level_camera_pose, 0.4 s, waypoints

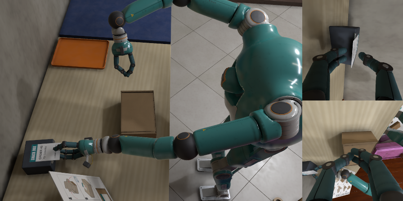R -67 1002 872, 16 88 -45, 98 -11 14, 0, tips 0 -5 145, 12 4 146, -12 4 146. L -319 1095 530, -98 20 -5, -20 -98 -4, 28, tips 0 23 145, 12 -22 146, -12 -22 146. Base. Camera 1171, 3 81 59, 100 -4 0
R483750468516588455598489514000t500500500i500500500m500500500 L420774383402520495480402496028t500500500i500500500m500500500 B500500500

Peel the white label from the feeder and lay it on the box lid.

Rt500502499i500498499m500498499 L420774383402520495480402496016t500494500i500507500m500507500
